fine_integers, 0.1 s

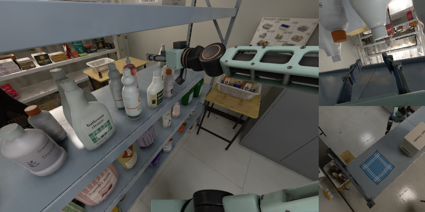R 550 145 1379, 80 58 -18, -59 81 0, 68. Base. Head 0 40. Camera 5 135 1536, 76 0 -65, 0 -100 0
54953,14550,137903,-5500,16834,4579,6810,0,0,0,3,7017

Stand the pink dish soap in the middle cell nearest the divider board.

55752,19550,136903,-5665,17120,4588,6811,5,-3,-1,10,7016
